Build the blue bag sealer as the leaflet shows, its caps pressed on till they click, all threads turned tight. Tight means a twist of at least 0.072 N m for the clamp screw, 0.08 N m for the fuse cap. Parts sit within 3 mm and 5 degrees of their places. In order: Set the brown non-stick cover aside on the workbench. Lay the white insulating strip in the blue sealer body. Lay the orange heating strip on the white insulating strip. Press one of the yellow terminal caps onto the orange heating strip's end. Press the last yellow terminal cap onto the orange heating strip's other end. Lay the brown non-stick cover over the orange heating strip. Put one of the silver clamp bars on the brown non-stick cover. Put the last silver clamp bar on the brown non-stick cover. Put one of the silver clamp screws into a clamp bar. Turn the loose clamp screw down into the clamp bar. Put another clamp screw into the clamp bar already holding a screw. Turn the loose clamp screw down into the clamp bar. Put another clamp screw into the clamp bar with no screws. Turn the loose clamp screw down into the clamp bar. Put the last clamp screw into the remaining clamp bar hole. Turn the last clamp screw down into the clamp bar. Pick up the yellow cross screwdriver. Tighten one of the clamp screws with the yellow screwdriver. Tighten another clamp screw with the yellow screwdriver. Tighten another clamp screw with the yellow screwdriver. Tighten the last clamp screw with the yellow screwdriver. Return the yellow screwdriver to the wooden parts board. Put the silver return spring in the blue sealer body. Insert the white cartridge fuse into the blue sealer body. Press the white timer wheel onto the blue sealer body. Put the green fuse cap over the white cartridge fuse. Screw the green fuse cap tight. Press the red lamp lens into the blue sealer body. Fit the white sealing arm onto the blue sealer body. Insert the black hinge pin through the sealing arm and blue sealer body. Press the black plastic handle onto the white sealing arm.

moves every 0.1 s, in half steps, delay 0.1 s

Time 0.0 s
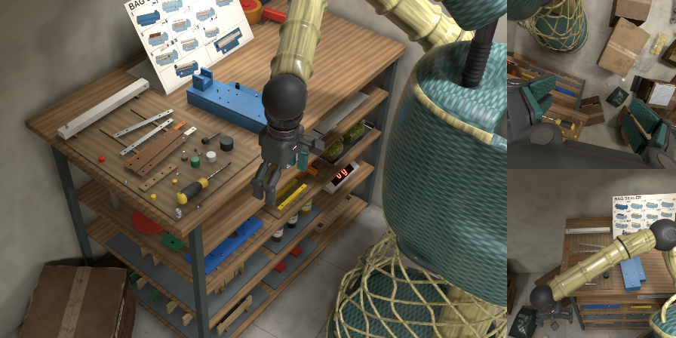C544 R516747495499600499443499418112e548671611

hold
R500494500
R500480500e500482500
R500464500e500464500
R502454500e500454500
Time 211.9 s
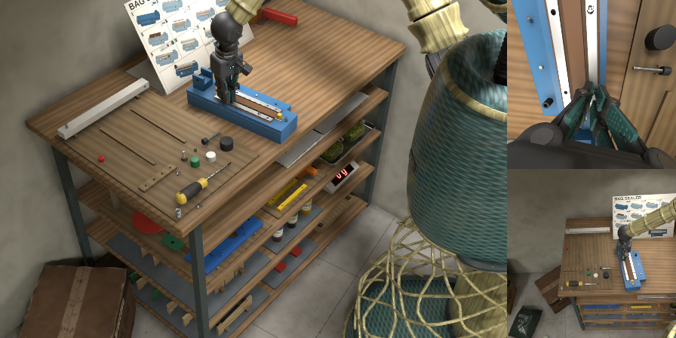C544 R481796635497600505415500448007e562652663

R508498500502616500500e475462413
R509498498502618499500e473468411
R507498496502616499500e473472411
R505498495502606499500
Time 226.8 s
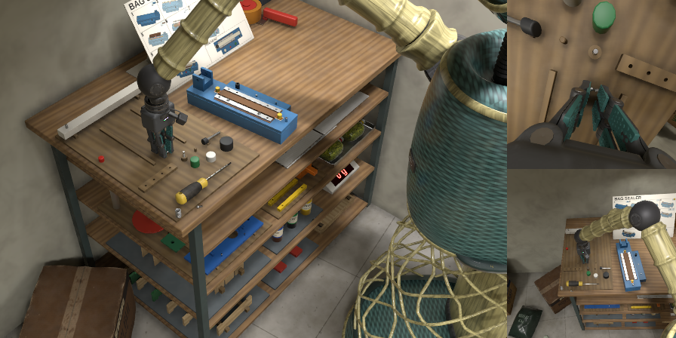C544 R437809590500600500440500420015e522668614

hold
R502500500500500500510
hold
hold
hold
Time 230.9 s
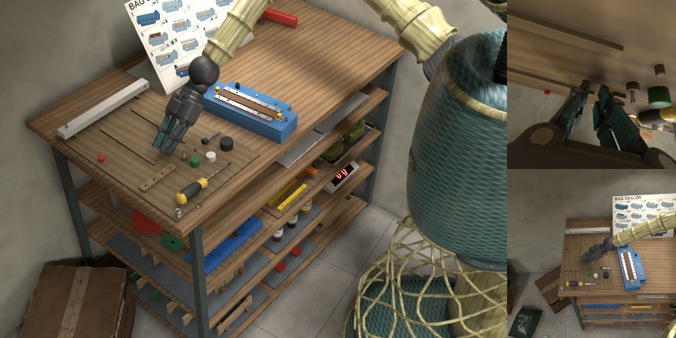C544 R440805588451567445575501434017e544696682

R504506501492500508500
R501506502
R500506500
hold
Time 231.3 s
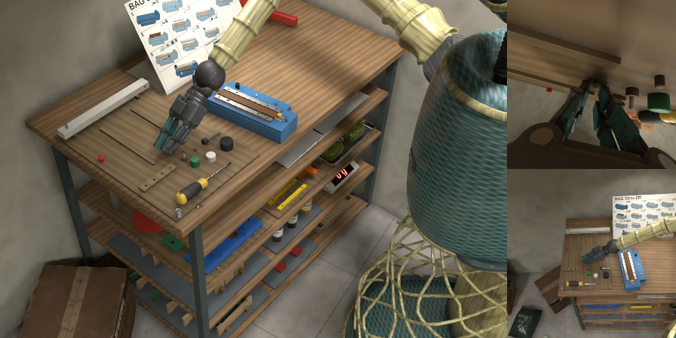C544 R440806589447561441575501434017e548704689

hold
R500506500500500498483
hold
hold
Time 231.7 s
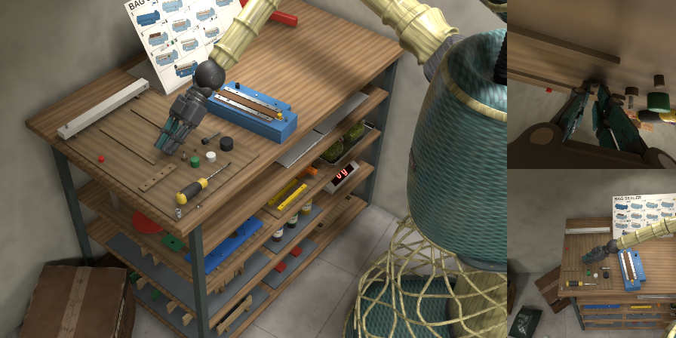C544 R440806589448561441575500434008e548706689

hold
hold
hold
R500496498
R502482500
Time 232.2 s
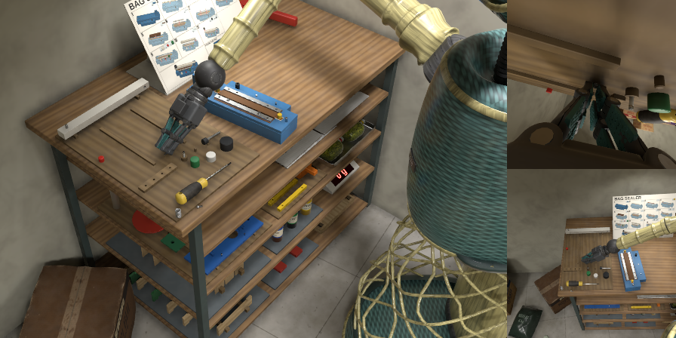C544 R440806589448562441575500434008e548705689

R503458503502506499500
R509442506505512497500
R511442507506518493500
R514454512506524491500
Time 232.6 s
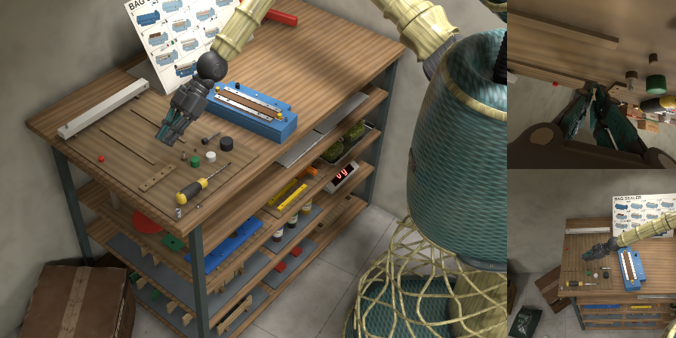C544 R442797590445563445571500430008e549693685

R514460518509526490500
R513460522511526490500
R517464523509530488500
R520472526508536485500e506390363
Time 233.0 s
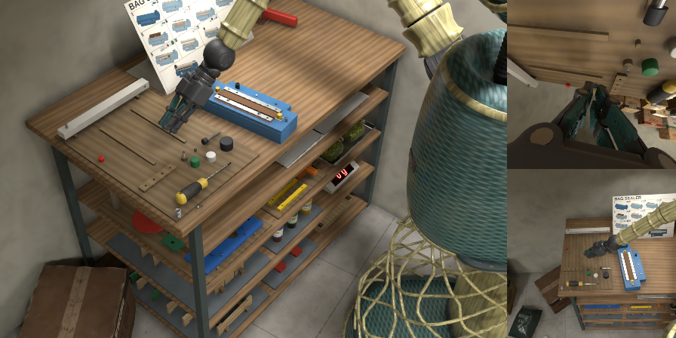C544 R445789594441569459557500418008e550664664

R522478528508542484500e506402355
R524480529510544484500e507414351
R529486532509546482500e505426340
R532492537506552477500e502440329
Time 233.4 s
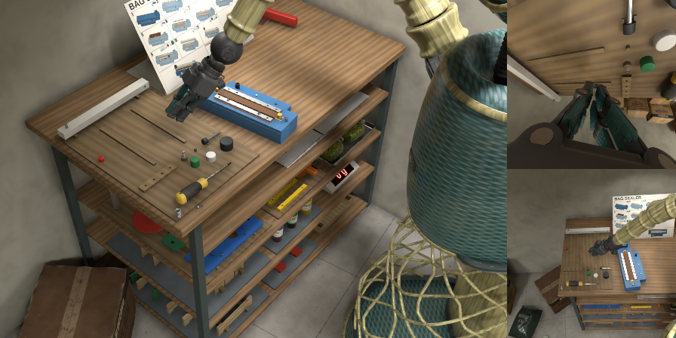C544 R449784600440578481530500405008e552644637

R535498540504558474500e501456325
R540500545501566471500e498472322
R545500551498574468500e494490327
R554500557491588463500e490504335
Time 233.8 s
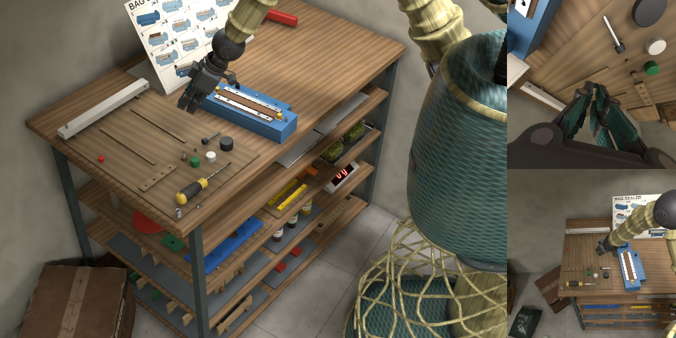C544 R457784609452588504491499400008e553634605

R553498553488586464500e485516370
R549500550485580469500
R549502552480578472500
R549502552475578477500
